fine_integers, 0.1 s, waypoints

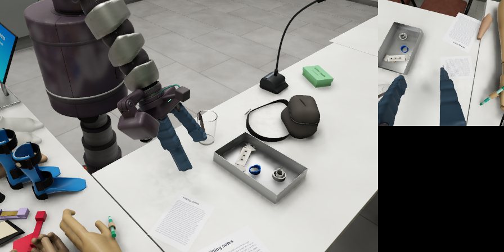R 396 -487 106, 42 -25 -87, -35 -93 10, 101. Camera 434 -1080 673, -4 80 -60, 100 5 0
39559,-48747,10627,28367,-4790,6945,10129

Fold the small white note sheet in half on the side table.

37721,-54323,8460,27492,-5234,8534,10128
